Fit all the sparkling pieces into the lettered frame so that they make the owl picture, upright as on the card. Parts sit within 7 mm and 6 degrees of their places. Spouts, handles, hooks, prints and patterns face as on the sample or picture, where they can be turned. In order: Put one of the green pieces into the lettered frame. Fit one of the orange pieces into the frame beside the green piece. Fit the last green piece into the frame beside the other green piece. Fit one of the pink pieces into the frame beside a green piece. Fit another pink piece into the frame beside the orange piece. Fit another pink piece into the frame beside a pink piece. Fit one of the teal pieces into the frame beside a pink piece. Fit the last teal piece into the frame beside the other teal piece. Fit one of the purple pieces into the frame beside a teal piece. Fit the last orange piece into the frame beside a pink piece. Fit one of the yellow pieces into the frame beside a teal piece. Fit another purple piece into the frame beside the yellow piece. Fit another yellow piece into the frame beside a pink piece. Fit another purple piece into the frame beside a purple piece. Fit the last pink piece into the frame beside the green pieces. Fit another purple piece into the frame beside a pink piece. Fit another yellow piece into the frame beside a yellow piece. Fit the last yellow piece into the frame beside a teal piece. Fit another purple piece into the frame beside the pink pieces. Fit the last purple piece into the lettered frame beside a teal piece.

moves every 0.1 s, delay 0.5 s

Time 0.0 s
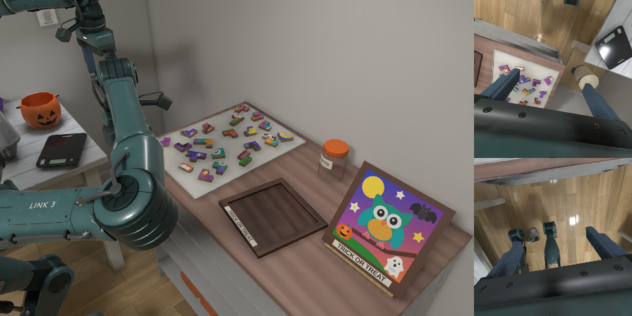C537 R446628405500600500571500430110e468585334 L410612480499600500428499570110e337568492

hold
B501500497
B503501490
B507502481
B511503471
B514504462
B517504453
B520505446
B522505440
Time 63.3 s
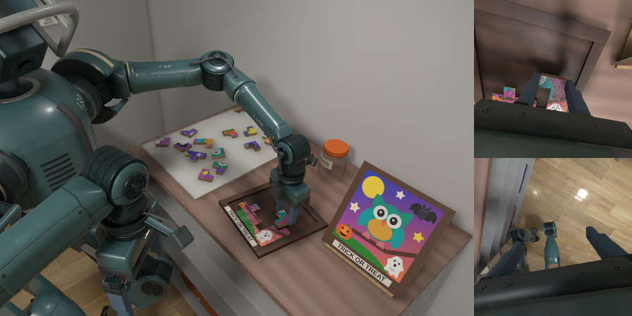C537 R463628336500600500479500402110e415586280 L532683423500600500549501413044e487604478

hold
L500500500
hold
L500500500500500500504
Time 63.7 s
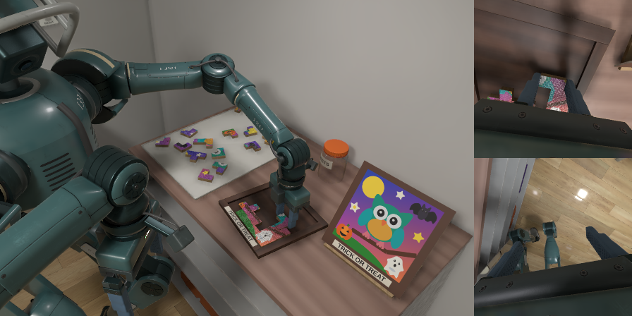C537 R463628336500600500479500402110e415586280 L532686423500600500549501413044e487605477

hold
hold
hold
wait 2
L500492500
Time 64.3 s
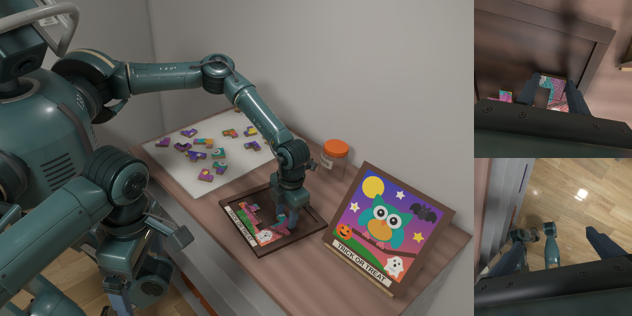C537 R463628336500600500479500402110e415586280 L532686423500600500549501413048e487606477

L499484501500500500507
L495484506500498500500
L489490512500495501500
L483493521500493501500e492489526
L477494529500490500500e487487536
L472495536500488500500
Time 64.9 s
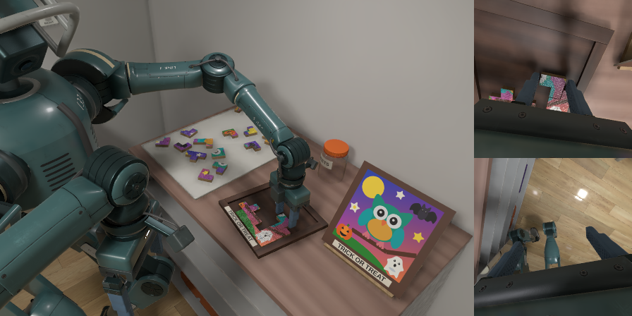C537 R463628336500600500479500402110e415586280 L532682423500600500549501413053e487604478

L467496541500486500500
L464497545500484500500
L462498547500484501500
L461498547500484501500
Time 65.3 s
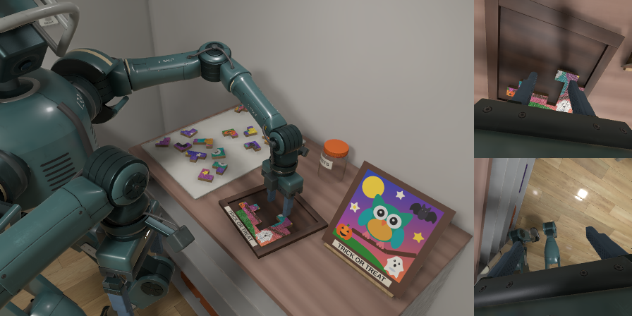C537 R463628336500600500479500402110e415585280 L525678432500600500558501418055e483599489

L462498547500484501500
L465499544500485501500
L467501542501486501500
L472502535501488500500
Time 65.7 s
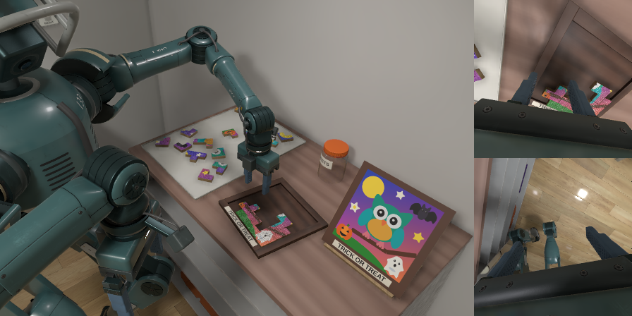C537 R463628336500600500479500402110e415585279 L509677451500600500575500434055e471597510

L478503528501490500500
L485505520500493501500
L490506512500496501500
L495507506
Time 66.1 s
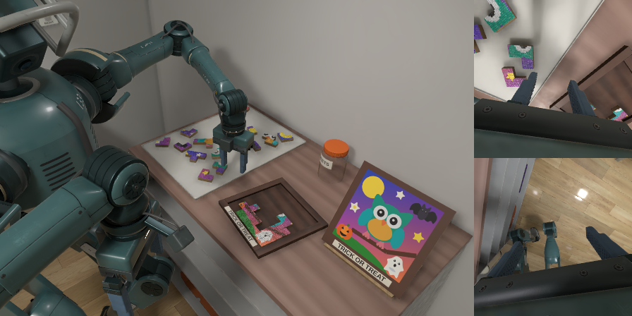C537 R463628336500600500479500402110e415585279 L493676470500600500588500453055e450601528

L499508502
L500506500
hold
L500500500
